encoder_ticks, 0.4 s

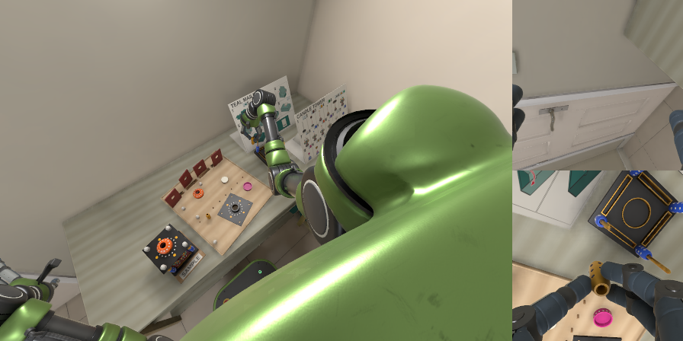R joints 28 29 78 33 -93 118, 609 -451 182, -7 -5 -100, -76 -64 9, 8, tips 0 -13 145, 12 11 146, -12 14 146. L joints 25 0 130 0 -109 -1, 524 426 301, 80 37 -47, -43 -20 -88, 126, tips 0 75 145, 12 -74 147, -12 -74 147. Torso joints 689. Base. Head -40 57. Camera 88 -45 901, 42 -34 -84, -64 -77 0
2371,2383,2939,2418,989,3387,8,0,-13,145,12,11,146,-12,14,146,2336,2049,3531,2052,812,2042,126,0,75,145,12,-74,147,-12,-74,147,689,0,0,2048,1598,2700

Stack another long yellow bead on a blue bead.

2406,2448,2846,2419,998,3340,0,0,-6,142,12,6,144,-12,7,145,2336,2049,3532,2052,812,2042,126,0,75,145,12,-74,147,-12,-74,147,689,0,0,2048,1600,2698
